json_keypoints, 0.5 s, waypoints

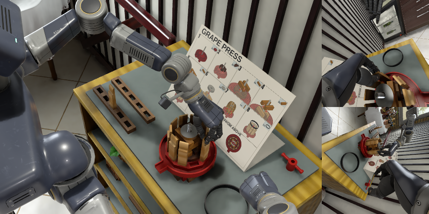R 466 -459 237, 57 1 -82, -3 100 0, 29, tips 15 16 125, 15 77 125, 6 43 74, -10 41 66, -21 39 60. L 504 -198 173, -2 -9 -100, -35 93 -7, 2, tips 13 -37 124, 21 -53 126, 4 -54 125, -10 -43 56, -22 -42 51. Base. Camera -27 -725 1143, 38 55 -75, 82 -57 0
{"right": {"points": [397.1, -460.6, 335.8, 466.5, -483.4, 237.5, 465.2, -434.7, 237.4], "thumb": [15.0, 16.5, 124.6], "index": [15.2, 77.0, 125.4], "middle": [6.4, 43.4, 74.0], "ring": [-9.9, 40.7, 65.6], "little": [-21.3, 38.5, 59.8]}, "left": {"points": [505.9, -187.8, 292.5, 499.8, -187.9, 172.2, 507.4, -208.1, 173.8], "thumb": [12.7, -36.8, 124.1], "index": [20.8, -53.0, 126.3], "middle": [4.0, -53.9, 125.3], "ring": [-9.9, -43.3, 55.6], "little": [-21.7, -41.7, 50.8]}, "base": [0.0, 0.0, 0.000]}

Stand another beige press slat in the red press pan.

{"right": {"points": [397.2, -460.6, 335.8, 466.6, -483.6, 237.5, 465.3, -434.6, 237.3], "thumb": [14.9, 16.5, 124.7], "index": [15.2, 76.4, 125.4], "middle": [6.4, 43.7, 73.5], "ring": [-10.0, 40.7, 64.7], "little": [-21.1, 38.4, 59.8]}, "left": {"points": [505.7, -187.2, 284.4, 500.0, -188.1, 164.1, 507.0, -206.8, 165.6], "thumb": [16.1, -65.0, 111.4], "index": [19.4, -34.7, 118.3], "middle": [4.9, -41.0, 118.2], "ring": [-10.1, -42.7, 55.7], "little": [-21.4, -41.7, 50.8]}, "base": [-0.2, 0.1, 0.000]}
